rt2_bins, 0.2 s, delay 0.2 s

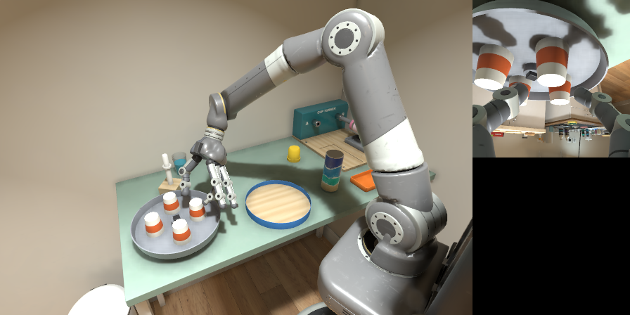R 548 205 115, -14 60 -79, -98 -22 1, 58, tips 0 -42 176, 30 119 162, 0 40 178, -30 117 163. Base. Camera 3 535 614, 63 -58 -52, -70 -71 -5

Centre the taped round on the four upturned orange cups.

0 128 128 128 128 128 128 147 128 128 128 128 129 127 128 128 128 128 129 128 128 128 128
